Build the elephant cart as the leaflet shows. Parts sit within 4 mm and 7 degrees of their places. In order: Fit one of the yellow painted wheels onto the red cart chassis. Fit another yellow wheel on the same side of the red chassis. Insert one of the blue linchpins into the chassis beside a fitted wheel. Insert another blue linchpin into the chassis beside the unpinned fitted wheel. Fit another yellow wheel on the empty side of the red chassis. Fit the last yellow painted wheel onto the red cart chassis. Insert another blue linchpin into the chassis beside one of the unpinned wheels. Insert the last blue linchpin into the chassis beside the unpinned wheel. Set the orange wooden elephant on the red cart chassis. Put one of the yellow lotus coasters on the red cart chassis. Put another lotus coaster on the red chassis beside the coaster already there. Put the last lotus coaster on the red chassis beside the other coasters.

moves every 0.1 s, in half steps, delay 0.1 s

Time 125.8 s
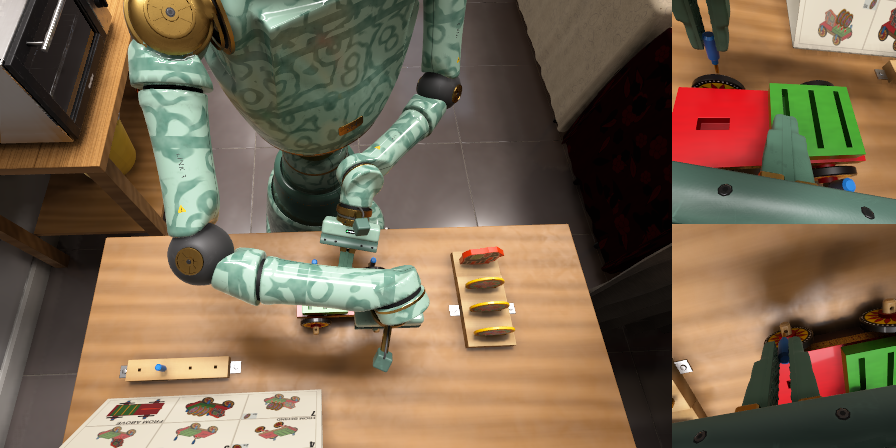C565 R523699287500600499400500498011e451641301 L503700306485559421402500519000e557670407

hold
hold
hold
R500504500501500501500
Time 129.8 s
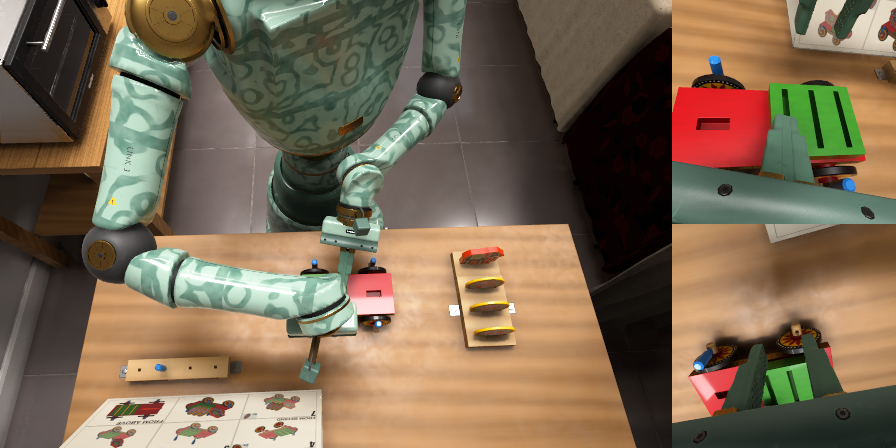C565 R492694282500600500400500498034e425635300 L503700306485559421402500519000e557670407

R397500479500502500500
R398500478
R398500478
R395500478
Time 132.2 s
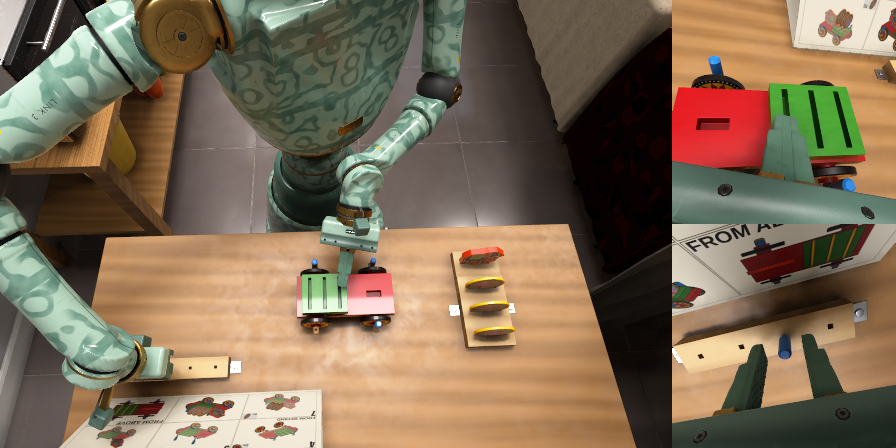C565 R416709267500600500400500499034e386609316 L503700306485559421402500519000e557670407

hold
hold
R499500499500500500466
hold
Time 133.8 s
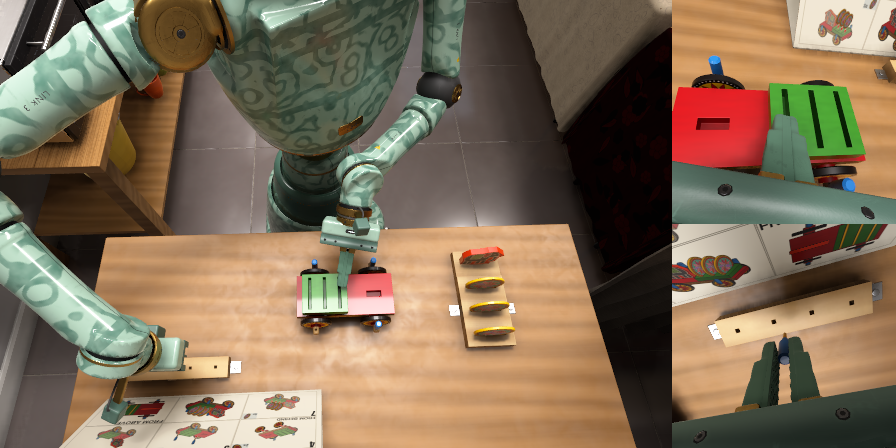C565 R428698270500600500400500499011e385605316 L503700306485559421402500519000e557670407

R605482522
R603486524
R603486524
R603486524501498499500
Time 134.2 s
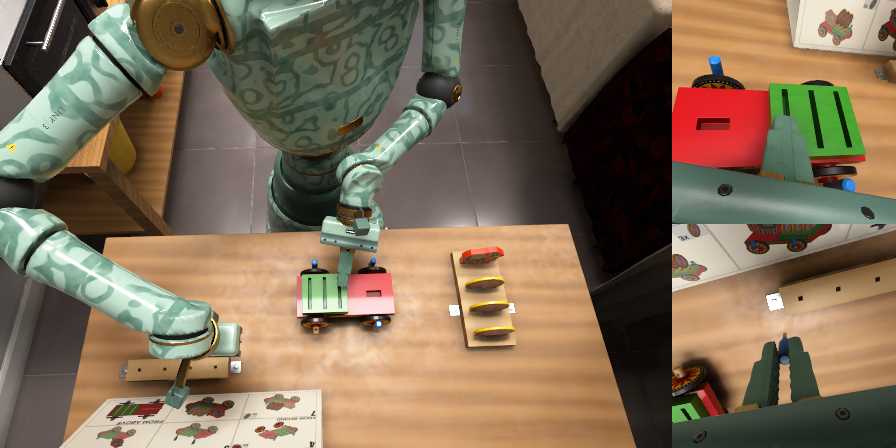C565 R454693276500600500400500499011e394618310 L503700306485559421402500518000e557670407

R605488525
R606490524
R605494525
R599504525
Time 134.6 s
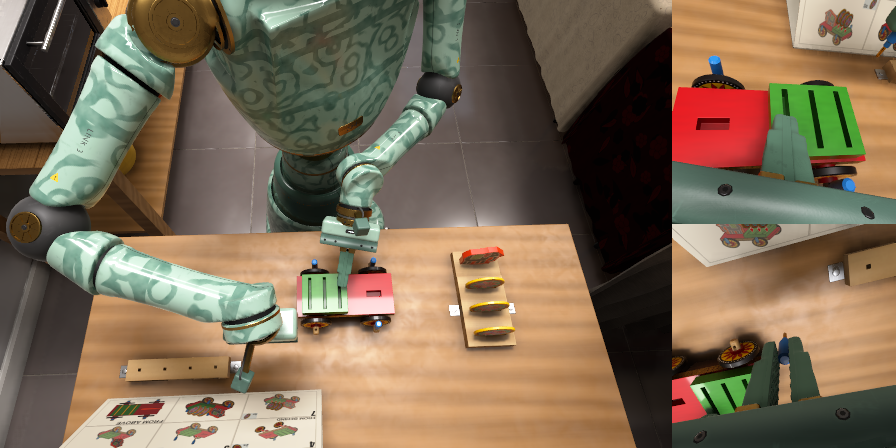C565 R477691281500600501400500498011e409628304 L503700306485559421402500518000e557670407

R591516525
R559528520500498497500
R531536514
R510530507500500500500
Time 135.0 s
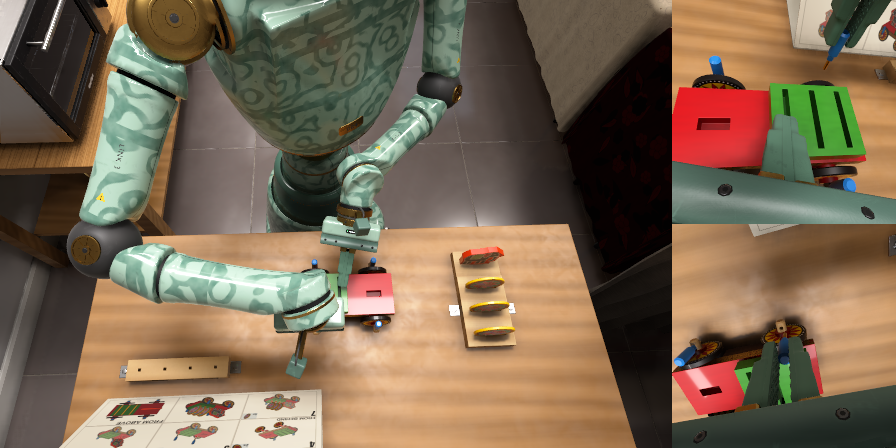C565 R491697285501600501400501497011e421636302 L503700306485559421402500519000e557670407

R501518504
hold
R500504500
R499502499
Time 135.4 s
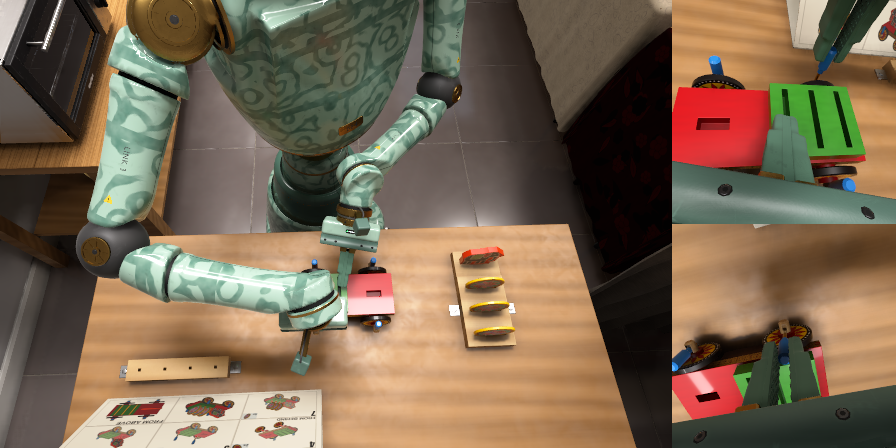C565 R491699286500600501400500497011e421637303 L503700306485559421402500519000e557670407

hold
hold
hold
R501506499
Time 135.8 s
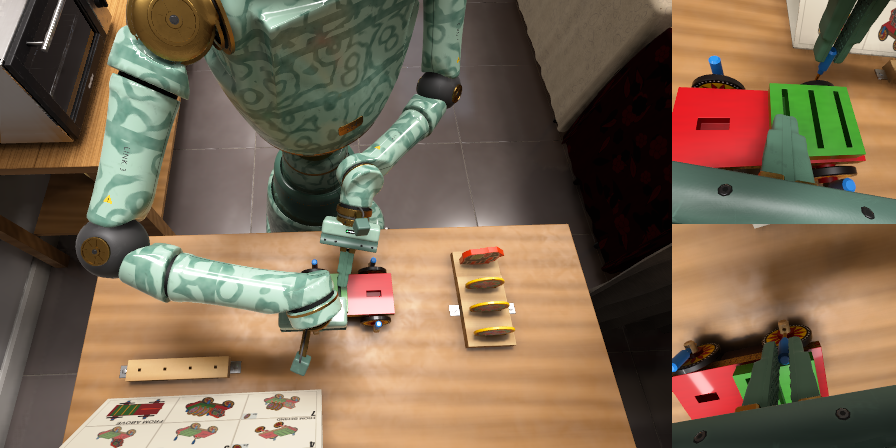C565 R491699286500600501400500497011e421637303 L503700306485559421402500519000e557670407

R501510499499500499500
R500512500
R500512500
R500516500
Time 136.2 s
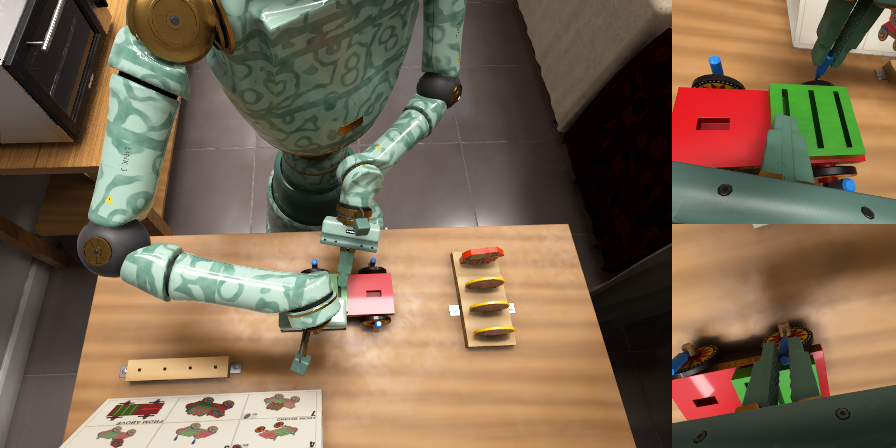C565 R491701286501600501400501497011e421638303 L503700306485559421402500519000e557670407

R501518499
R501520499
R500524500
R500530500
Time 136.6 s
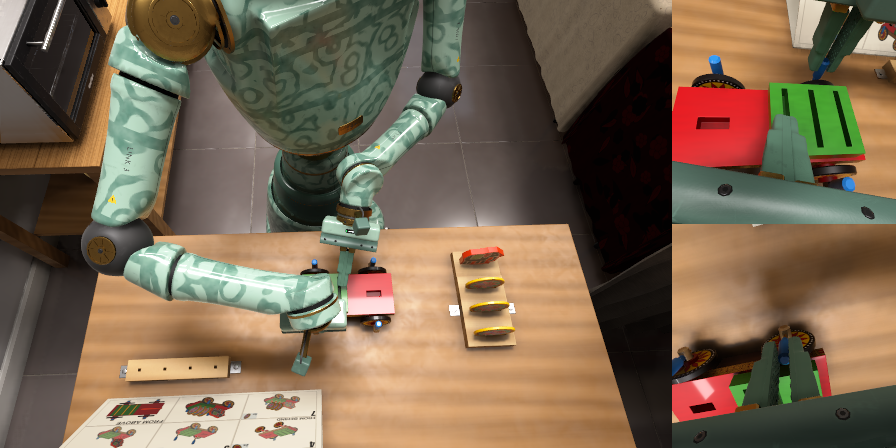C565 R491704286501600500400501497011e422639304 L503700306485559421402500519000e557670407

R500532500
R500524500
hold
R500508500
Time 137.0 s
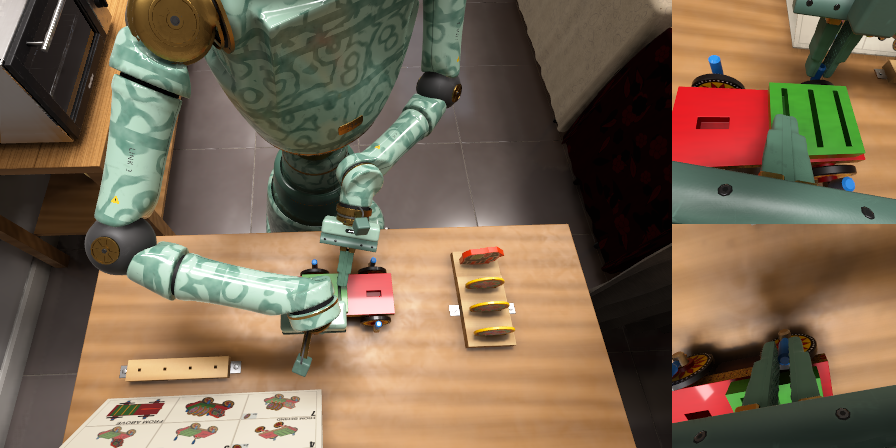C565 R491706286501600500400501497011e422640305 L503700306485559421402500519000e557670407

R500500500
hold
hold
R500498500
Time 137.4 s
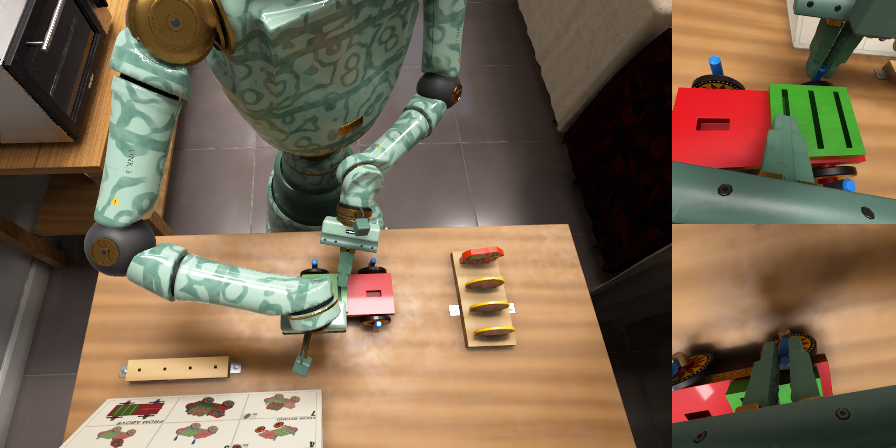C565 R491706286501600500400501497011e422640305 L503700306485559421402500519000e557670407

R500496500
hold
hold
hold
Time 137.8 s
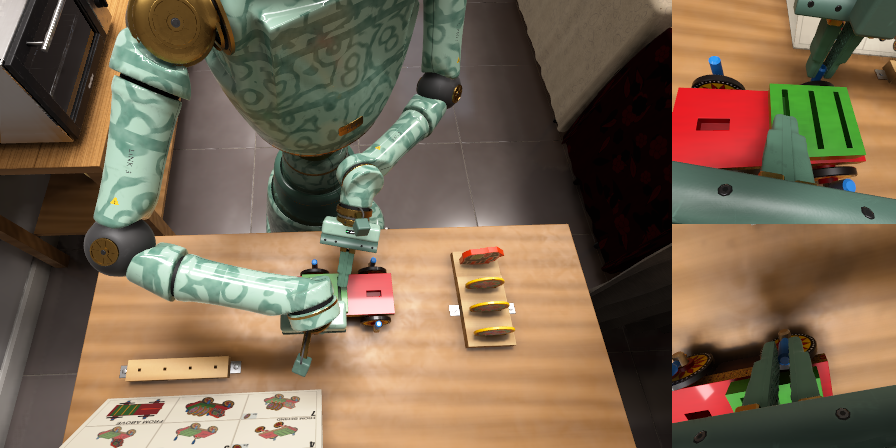C565 R491706286501600500400501497011e422640305 L503700306485559421402500519000e557670407

R500500500500500500500
hold
hold
hold
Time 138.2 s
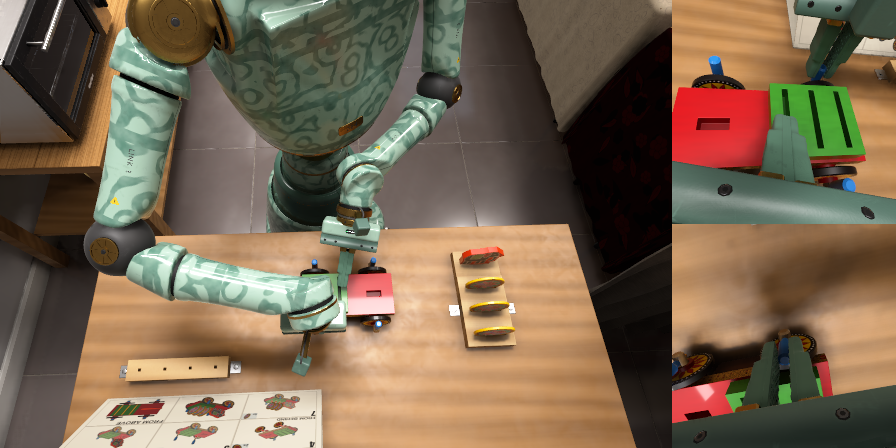C565 R491706286501600500400501497011e422640305 L503700306485559421402500519000e557670407

R500500500500500500515
hold
hold
hold
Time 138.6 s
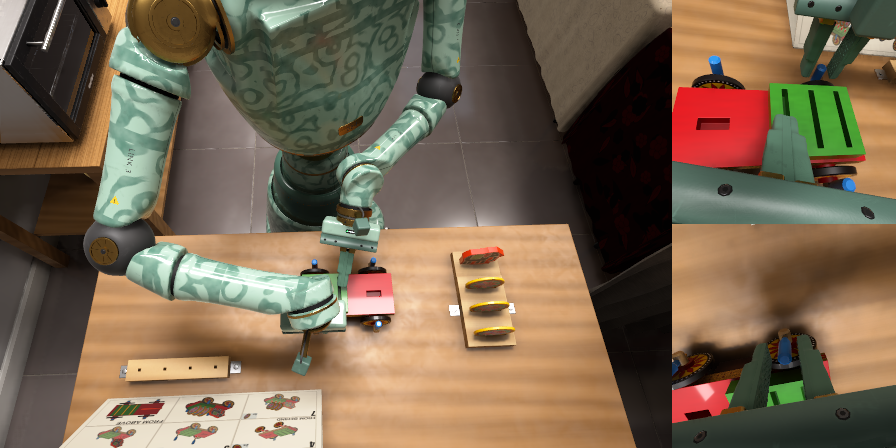C565 R491706286501600500400501497026e422640305 L503700306485559421402500519000e557670407

R500498497 L503518503
R499484499503500500500 L504502507
R500466500 L506482511
R500450500 L507452513
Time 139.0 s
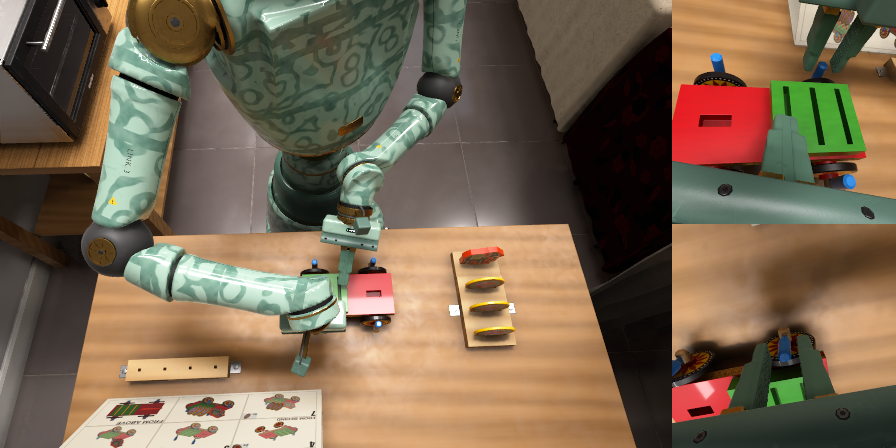C565 R491704286501600501400501497026e421639304 L504699307486561422402500518000e557670408

R501442501500500500534 L511434517
R499436501 L540446525
R499434501 L574468534e564494532
R501442501 L589482538e581488541
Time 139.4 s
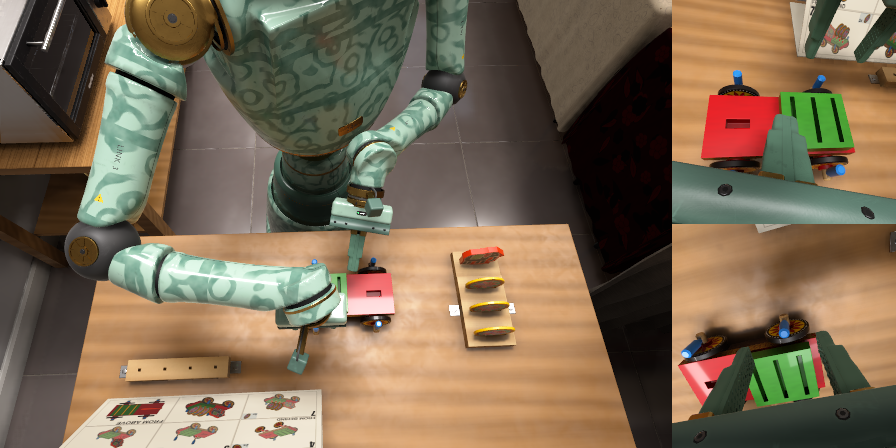C565 R491688286501600501400501497060e420632300 L513687313486561422402500518000e565670412

R501458501 L593486539
R500478500 L593486539
R500492500 L593486539
L592488538
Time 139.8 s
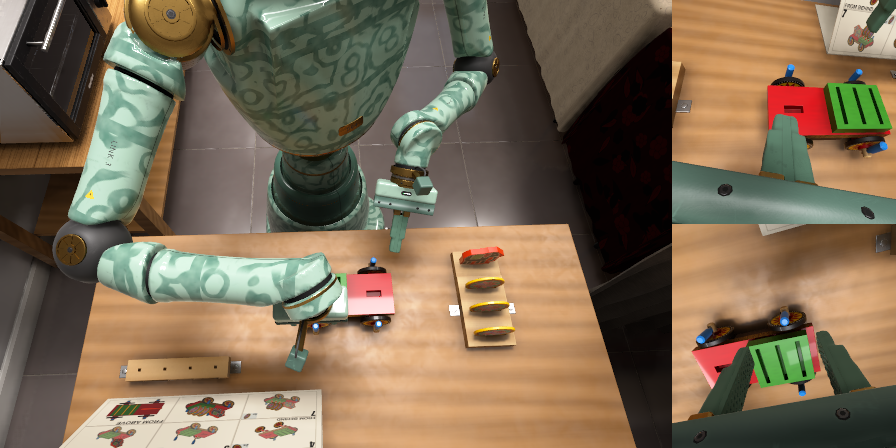C565 R491682286501600501400501497060e420629299 L534684321485561422402500518000e582665423

L592488538
L593488539
R499500501 L591488539e571442554
L588488536
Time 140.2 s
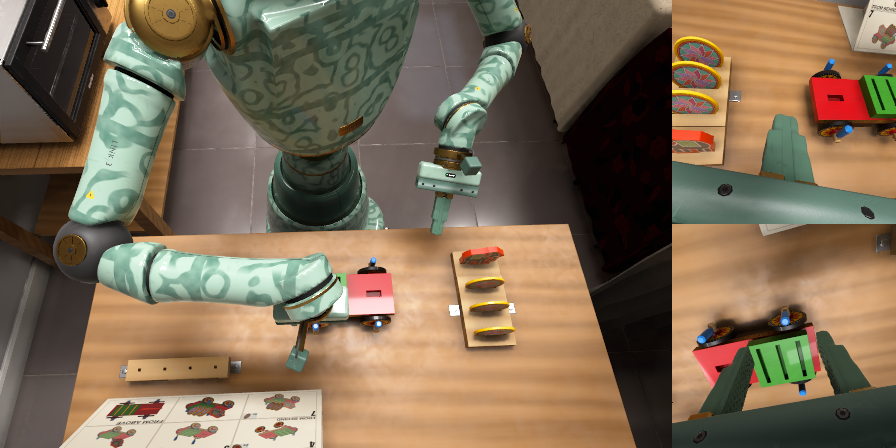C565 R491682286501600501400501497060e420629299 L554682329486561422402500518000e598654436

L582488534
L565490528
L545494520
L525496511
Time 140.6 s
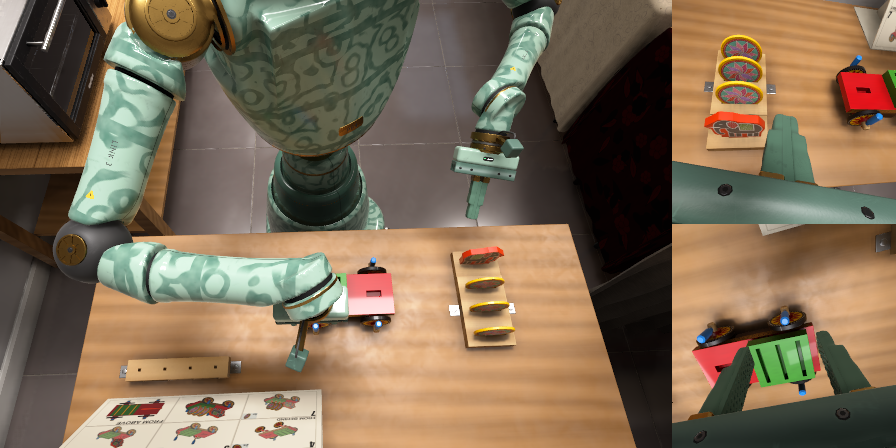C565 R491682286501600501400501497060e419629299 L569680335486561422402500518000e607644445

hold
L500500500
hold
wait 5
B500500498
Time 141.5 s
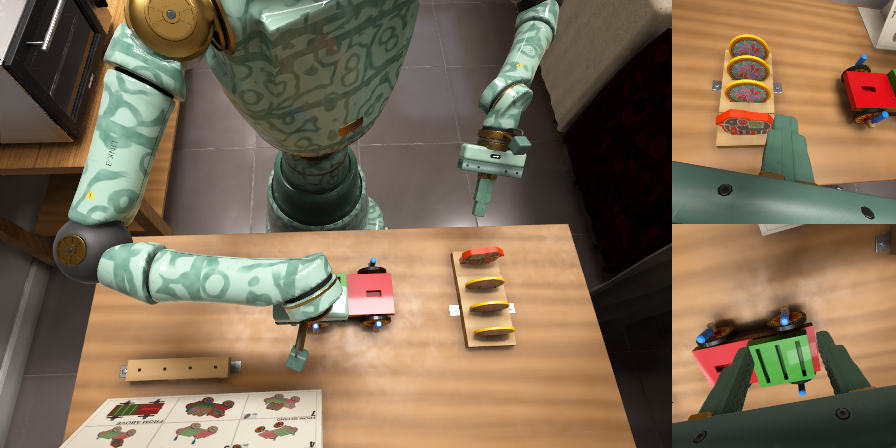C565 R491682286501600501400501497060e420629299 L570680335486561422402500518000e607643445

B500500490
B500500477
B501500463
B501500451
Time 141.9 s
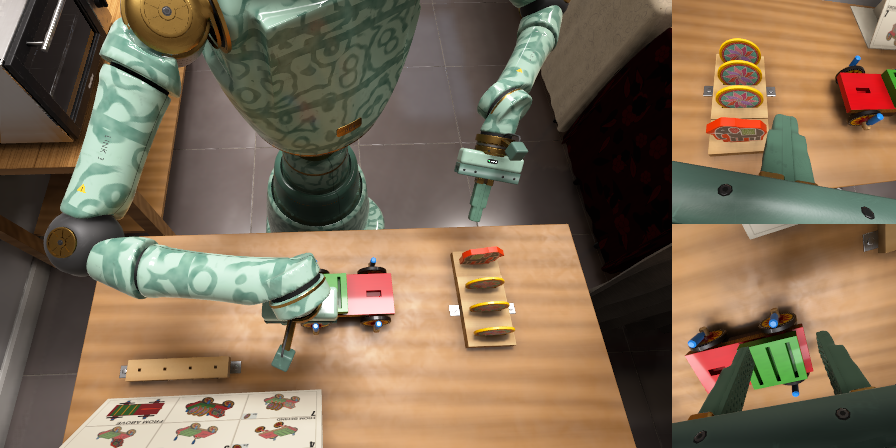C565 R483682286501600501400501504060e412629304 L565679330481561423403500525000e609643437

B501500442
B501499435
B501499429
R499500501 B501500427
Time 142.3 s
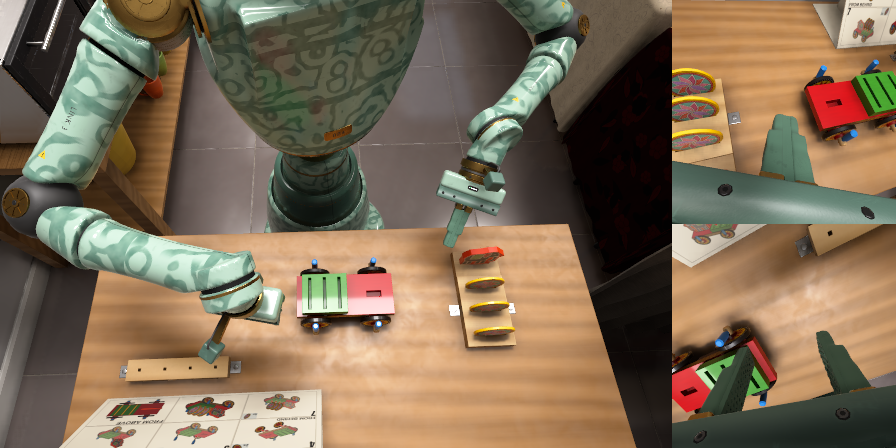C565 R463682288501600501402501520060e398629315 L551680318468561428409500540000e612643419

B501500427
B501500430
B501500436
B501500444
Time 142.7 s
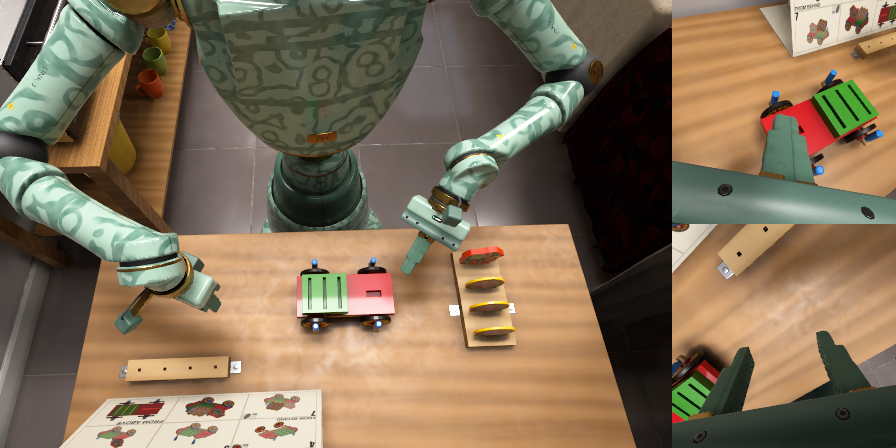C565 R434683297502600501410501543060e376629342 L527680305452561438421500561000e610643385

B500499454
B500499466
B500500480
hold
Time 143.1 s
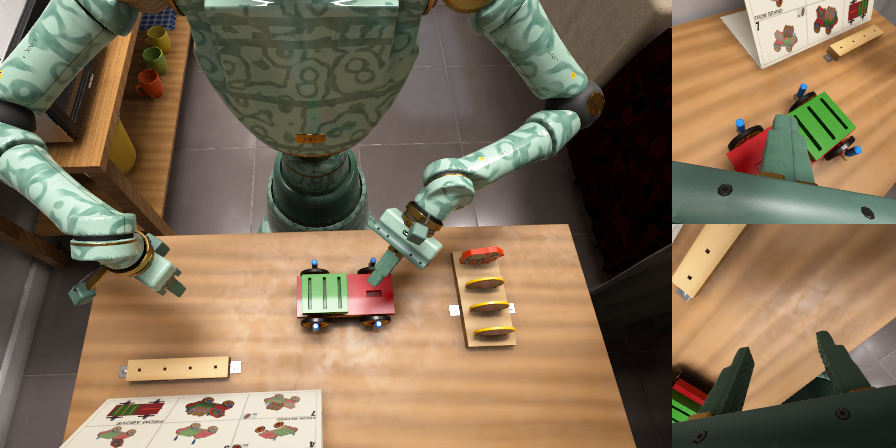C565 R422683304502600500415501553060e369629354 L515679301445561443428500570000e607643372

hold
hold
hold
L503500503501502499538
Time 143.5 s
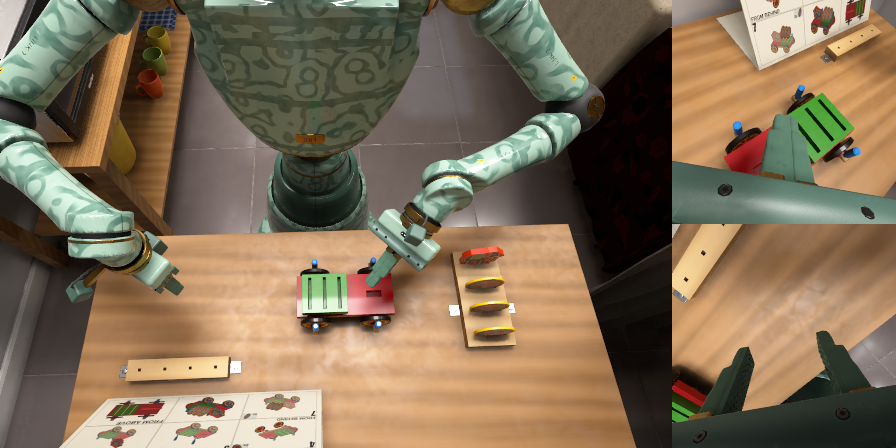C565 R422683304501600500415501553060e369629354 L515680301445561443428500570000e607643372

L520502508506506494500
L538502515510512490500
L552502524516520484500
L565504528518524479500
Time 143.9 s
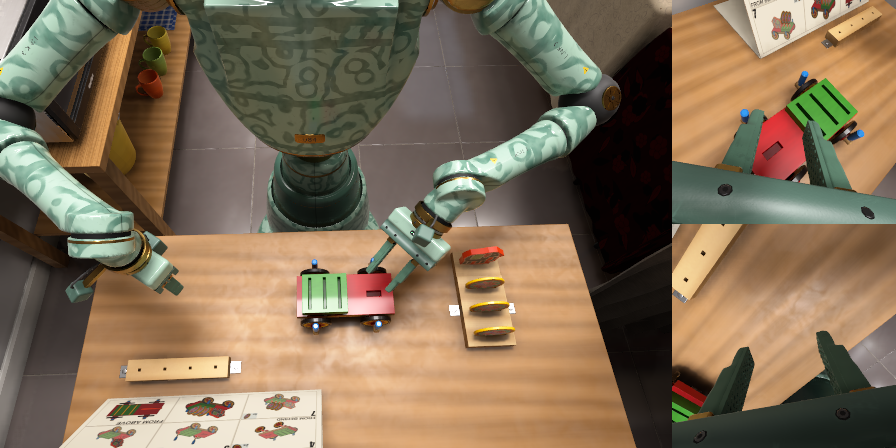C565 R422682304501600500415501553060e369629354 L521680303445567450433500574038e610638372

L572504529518524479500
L574504531518524479500
L572502532517524477500
L572502529517526474500
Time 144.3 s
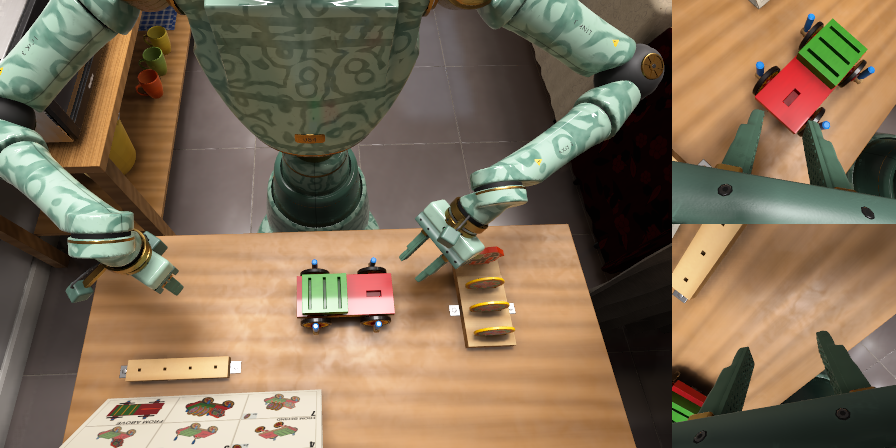C565 R422682304501600500415501553060e369629354 L539681310452583472450500586038e619621373

L574504528515526473500
L575504529513526473500
L575504529511524475500
L575504529510524473500
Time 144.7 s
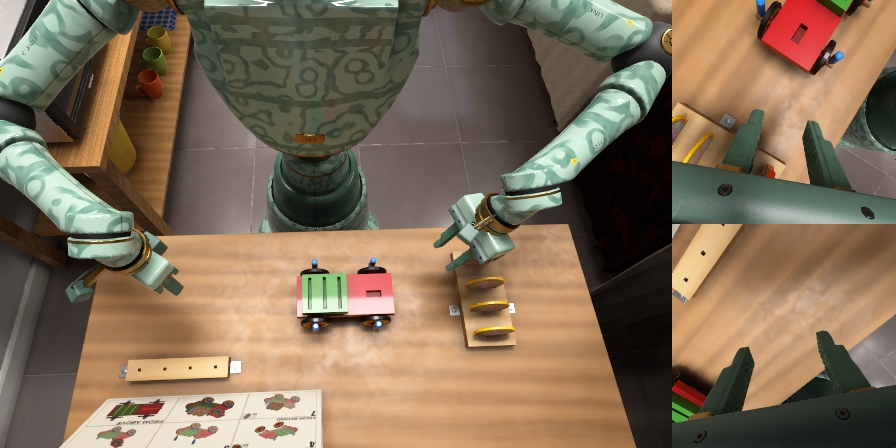C565 R422682304501600500415501553060e369629354 L555682316465593487467500594038e622614376

L576506528510526470500
L576510525510526470500
L575516524507524470500
L569522524506522472500
